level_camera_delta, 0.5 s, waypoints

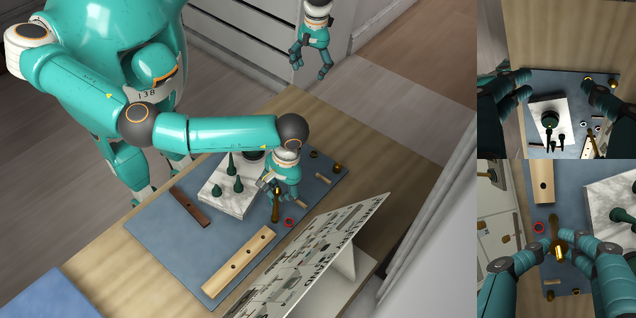R 77 846 585, -6 100 5, -73 -8 68, 4, tips 0 -13 145, 12 10 147, -12 8 146. L 183 759 947, 0 100 0, 74 0 -68, 59, tips 0 39 145, 12 -38 146, -12 -38 147. Base. Camera 980, -2 77 64, 100 2 0

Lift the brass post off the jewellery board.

R500489500500500500496t500522489i500481492m500485493 L500500500500500500501t500500500i500500500m500499500
